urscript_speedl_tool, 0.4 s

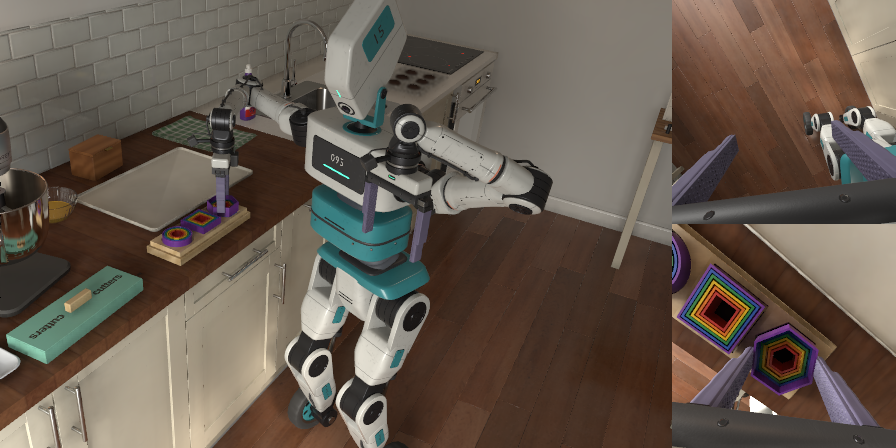R -261 953 1753, 0 100 0, -3 0 100, 80. L 172 707 1182, 0 100 0, -66 0 75, 128. Base. Camera 1017, 4 50 87, 100 -8 0

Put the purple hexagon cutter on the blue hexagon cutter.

speedl(in_tool([0.000, 0.000, 0.025, 0.00, 0.00, 0.00]), a=5) # right
rq_move(116) # right
speedl(in_tool([0.000, 0.000, 0.000, 0.00, 0.00, 0.00]), a=5) # left
rq_move(0) # left
set_base([0.000, 0.000, 0.000])
